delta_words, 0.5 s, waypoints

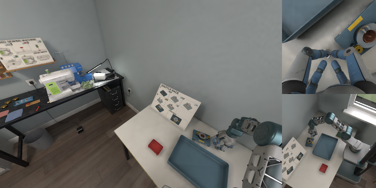R 607 767 328, 0 100 0, 49 0 87, 26, tips 0 -22 157, 22 0 157, 0 22 157, -22 0 157. Base. Camera 1565, 0 62 78, 100 0 0

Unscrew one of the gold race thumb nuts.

R left 13 up 27 away 13 cw 35 open 1t500500500i500500500m500501500r500500500
